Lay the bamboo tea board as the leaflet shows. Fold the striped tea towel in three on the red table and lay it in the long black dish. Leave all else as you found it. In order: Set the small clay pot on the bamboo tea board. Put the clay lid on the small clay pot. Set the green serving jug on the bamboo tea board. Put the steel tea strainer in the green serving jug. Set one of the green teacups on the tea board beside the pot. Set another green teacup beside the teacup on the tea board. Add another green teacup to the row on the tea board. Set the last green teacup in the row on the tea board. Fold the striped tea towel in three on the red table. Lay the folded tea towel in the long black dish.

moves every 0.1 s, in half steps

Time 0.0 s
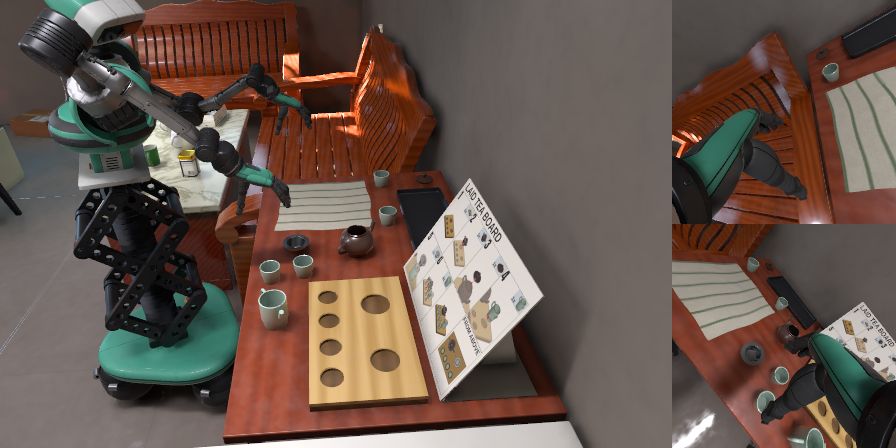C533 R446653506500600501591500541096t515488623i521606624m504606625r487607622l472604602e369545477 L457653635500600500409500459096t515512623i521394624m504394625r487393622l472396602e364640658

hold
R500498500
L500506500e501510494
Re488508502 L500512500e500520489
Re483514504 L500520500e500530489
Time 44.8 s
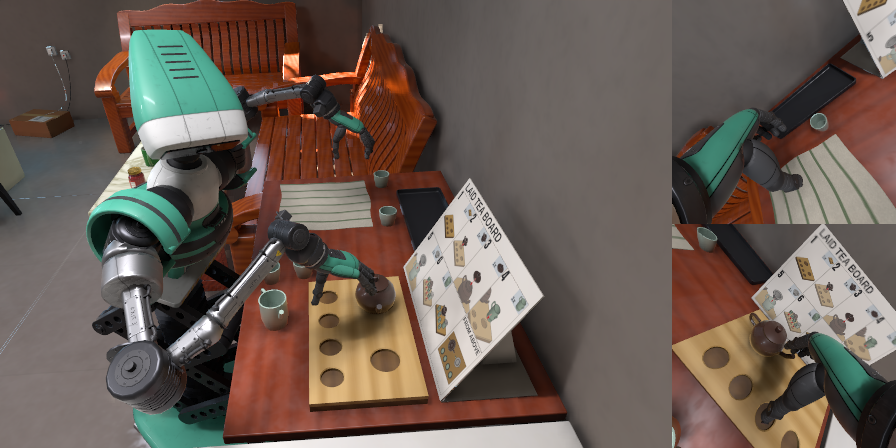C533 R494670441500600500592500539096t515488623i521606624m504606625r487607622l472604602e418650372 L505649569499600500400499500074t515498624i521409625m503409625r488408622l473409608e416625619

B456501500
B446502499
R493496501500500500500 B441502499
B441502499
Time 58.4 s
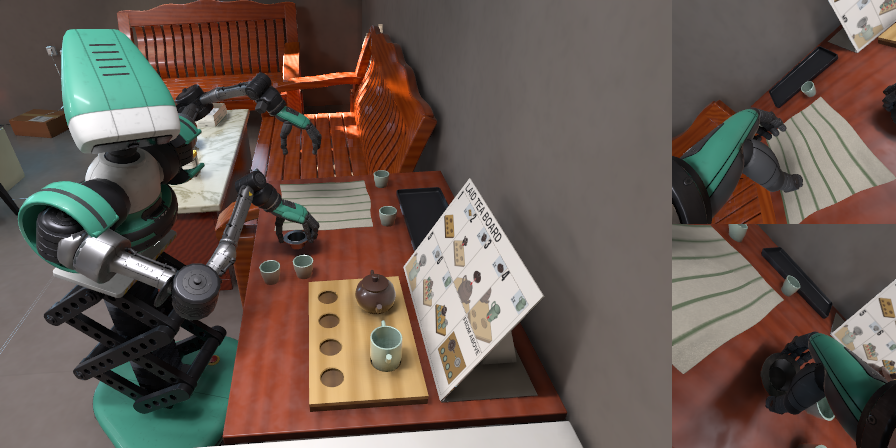C533 R464687522500600501597500523068t515505624i521589625m504587625r488584622l473583611e420662435 L467648579500600500400500500074t515498624i521409625m503409625r488408622l473409608e378625629

R532436437500508500500t500505500i500496500r500498500
R543440416500512500500t500506500i500496500m500498500l499501498
R549446408500512500500i499495500r500499500
R550452404500514500500
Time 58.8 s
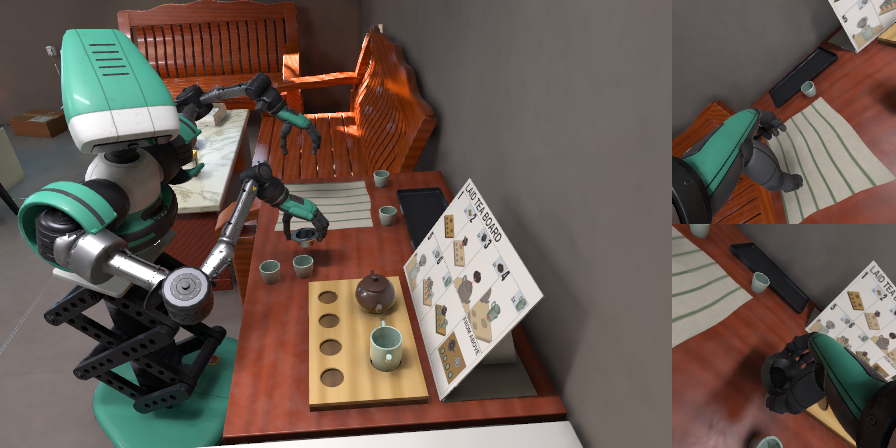C533 R473675504500600501599500514067t515506624i521588625m504586625r488582622l472584609e420656426 L467648579500600500400500500074t515498624i521409625m503409625r488408622l473409608e378625629

R551454402500514500500t500504500i499497500
R549458401499514502500t500503500
R552462400500514500500t500502500i500498500e487474455
R553470399498514499500m500501500
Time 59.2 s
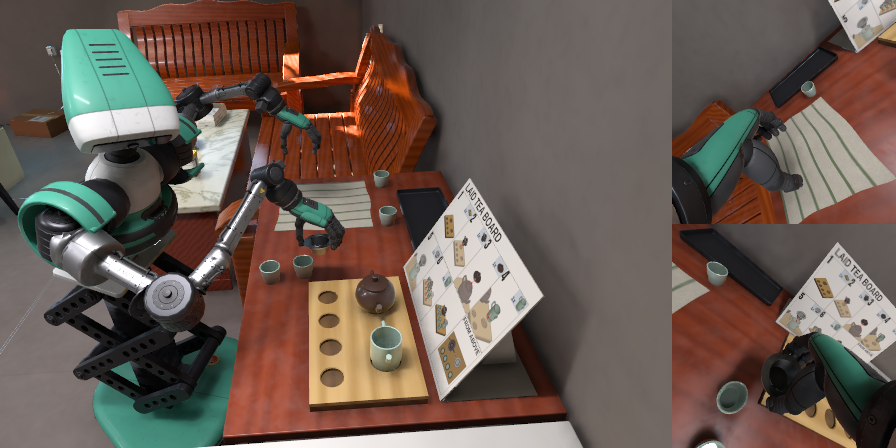C533 R484667484500600501600500504067t515505624i521588625m504586625r488582622l472584609e417652416 L467648579500600500400500500074t515498624i521409625m503409625r488408622l473409608e378625629

R553474397498514499500t501502500
R553480397500514500500m500500499
R553484397500514500500t501501500i500498500
R552490396501516498500m500499500
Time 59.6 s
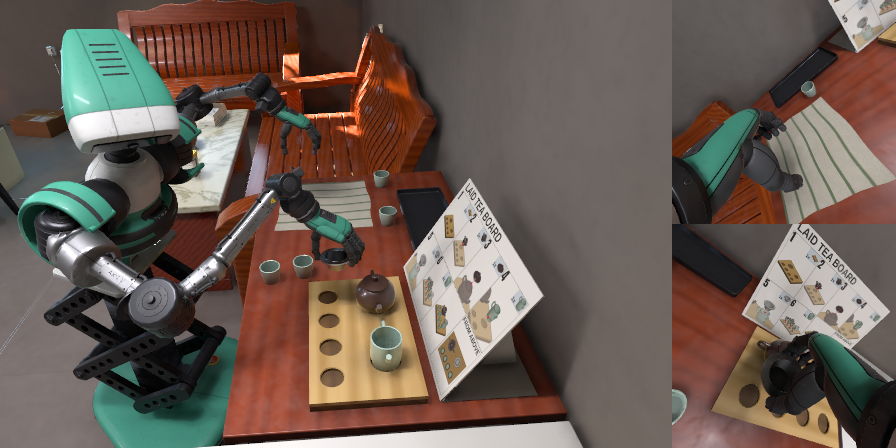C533 R495663463499600500600501494068t515504624i521588625m504586625r488582622l472584609e414648409 L467648579500600500400500500074t515498624i521409625m503409625r488408622l473409608e378625629

R552492396499516497500
R553498397498516499500t500502500
R554502395498516499500e493482486
R554506395501514498500i500499500
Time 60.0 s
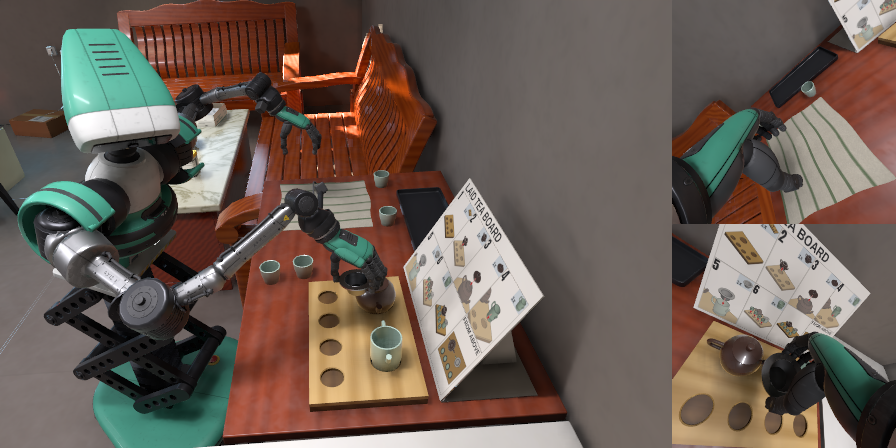C533 R506663441499600500599501483068t515504624i521588625m504586625r488582622l472584609e412646405 L467648579500600500400500500074t515498624i521409625m503409625r488408622l473409608e378625629

R553508397501514498500
R549512401501514498500
R545510411499514497500t499501500
R537510429498510499500
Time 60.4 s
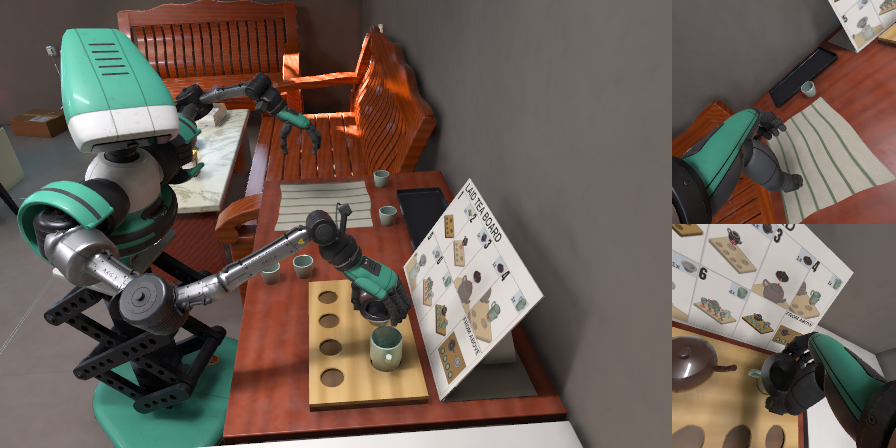C533 R516665421499600501597501474068t515504624i521588625m504586625r488582622l472584609e413643406 L467648579500600500400500500074t515498624i521409625m503409625r488408622l473409608e378625629

R527508453498508499500
R512504477
R503500493
hold
hold
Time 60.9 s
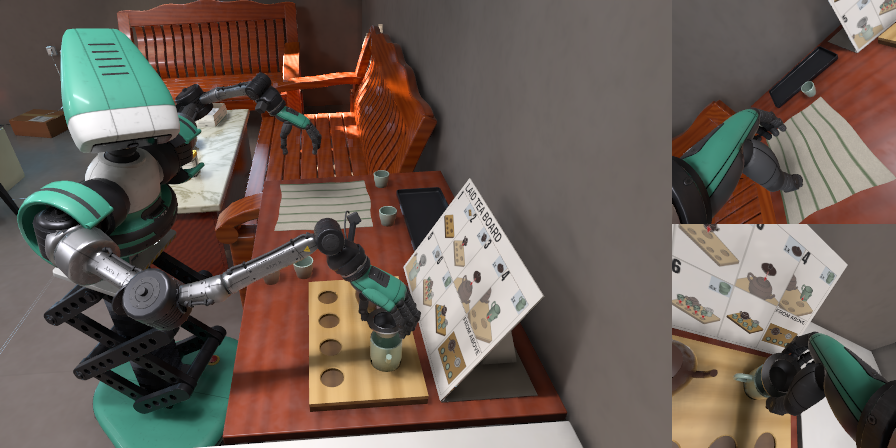C533 R518666417500600500596501472068t515504624i521588625m504586625r488582622l472584609e415642407 L467648579500600500400500500074t515498624i521409625m503409625r488408622l473409608e378625629

hold
R500504500507500499500
R501512498513500499500
R499518497515500500500t501502500
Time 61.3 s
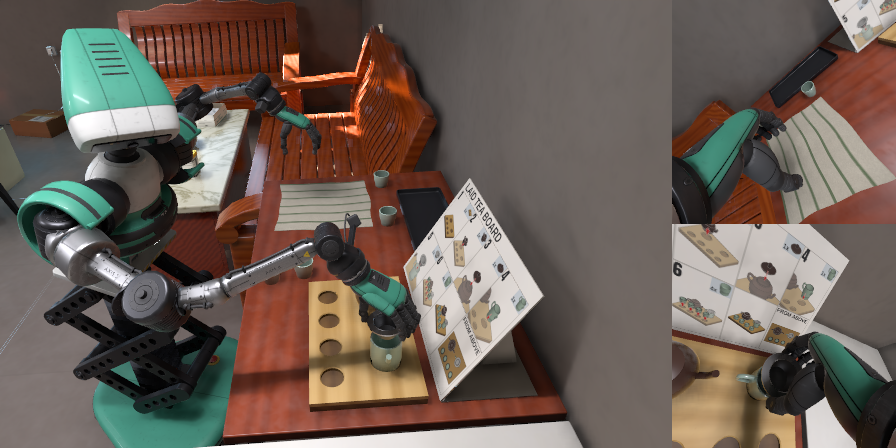C533 R519668417500600506596502472068t515504624i521588625m504586625r488582622l472584609e414643407 L467648579500600500400500500074t515498624i521409625m503409625r488408622l473409608e378625629

R498522499513500501500
R498528499
R500532500
R500534500
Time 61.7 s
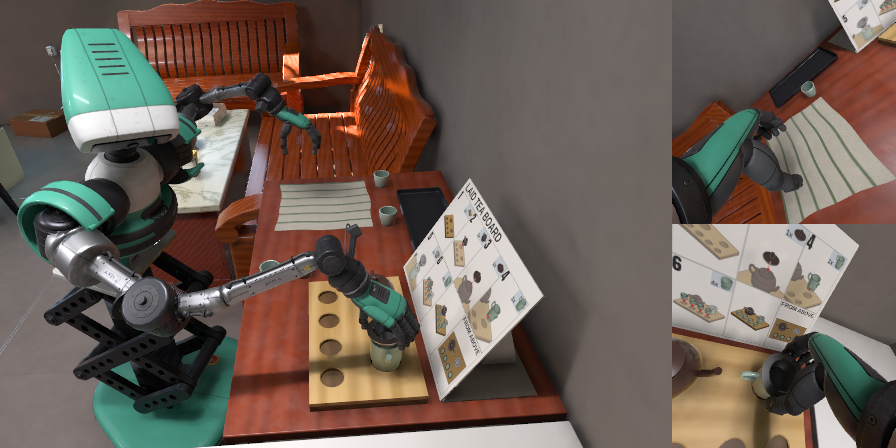C533 R518674417499599510596504472068t515504624i521588625m504586625r488582622l472584609e413646407 L467648579500600500400500500074t515498624i521409625m503409625r488408622l473409608e378625629

R500530500t500501500
R498518499
hold
R500500500
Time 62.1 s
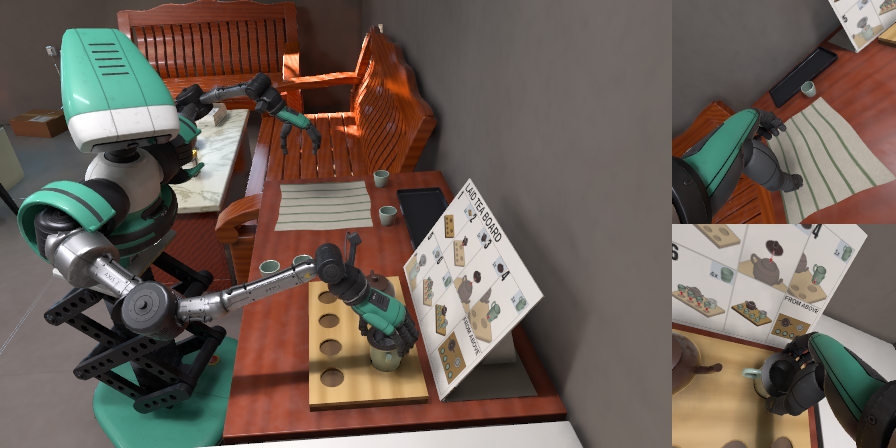C533 R518678417499599510596504472068t515504624i521588625m504586625r488582622l472584609e413648406 L467648579500600500400500500074t515498624i521409625m503409625r488408622l473409608e378625629

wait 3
Rt500501500i500499500
Rt500499500i500501500m500501500r500501500
Rt500498500i500502500m500502500r500502500l500502500
Rt500498500i500503500m500503500r500503500l500503500
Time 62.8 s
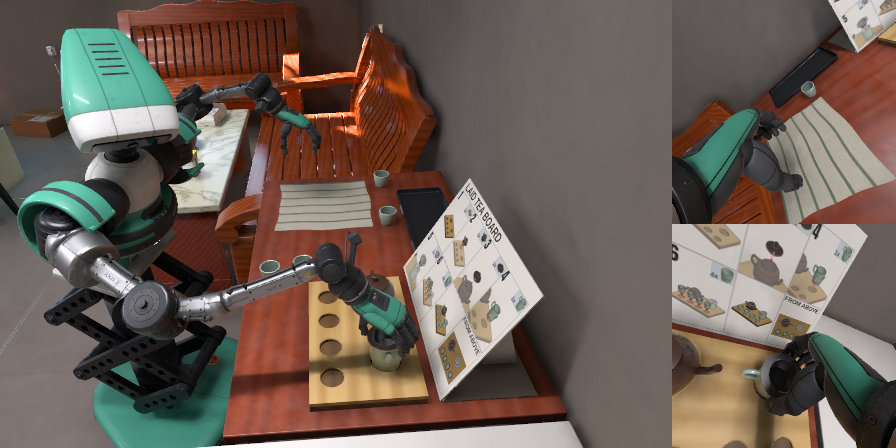C533 R518677417499599510596504472071t515503624i521590625m504587625r488583622l472585609e413648407 L467648579500600500400500500074t515498624i521409625m503409625r488408622l473409608e378625629

Rt500497500i500503500m500503500r500503500l500503500
Rt500495500i500505500m500506500r500507500l501503500
Rt500495500i500505500m500507500r500512500l501507498
Rt500497500r500510500
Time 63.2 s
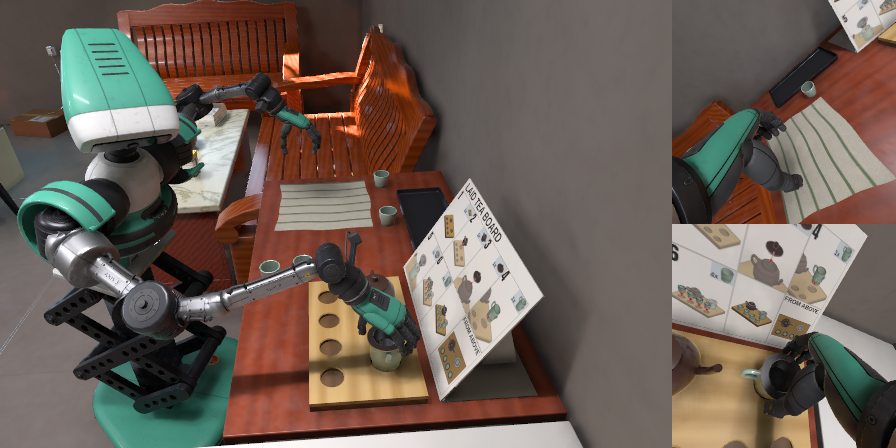C533 R518677417499599510596504472082t515497624i521595625m504594625r488593622l473591608e413648407 L467648579500600500400500500074t515498624i521409625m503409625r488408622l473409608e378625629

hold
R498496499t500499500i500501500m500502500r500502500l500502499 L502500501
R494476498t500496500i500505500m500505500r500505500l500504499 L518508510
R485454494t500505500i500496500m500497500r500498500l500499501 L535518520
